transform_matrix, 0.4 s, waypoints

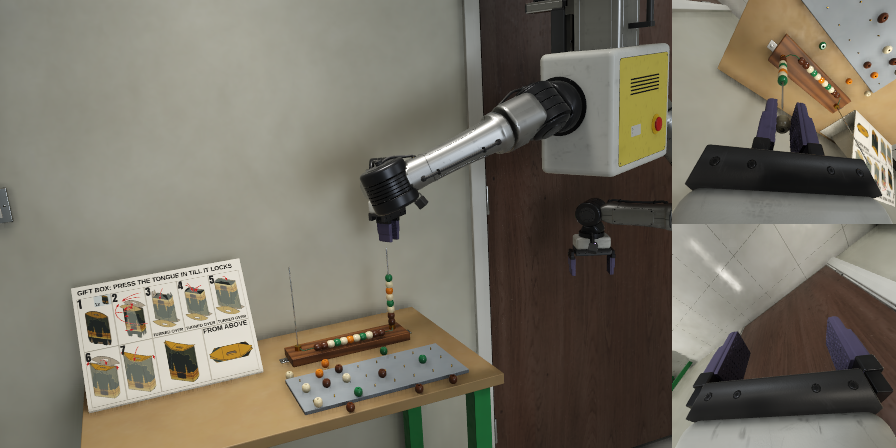R 140 -220 850, 0 0 -100, 78 62 0, 94. L 434 318 1048, 0 0 -100, -9 100 0, 19. Base. Camera -705 1537 1503, 72 -65 -24, -69 -72 -9
right matrix: -0.622 0.783 0.002 0.140 0.783 0.622 0.004 -0.220 0.002 0.004 -1.000 0.850; gripper: 0.094
left matrix: -0.996 -0.094 -0.002 0.434 -0.094 0.996 0.003 0.318 0.001 0.003 -1.000 1.048; gripper: 0.019
base: 0.000 0.000 0.000

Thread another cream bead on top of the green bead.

left matrix: -0.996 -0.093 -0.001 0.434 -0.093 0.996 0.003 0.318 0.001 0.003 -1.000 1.033; gripper: 0.016
base: 0.000 0.000 -0.001
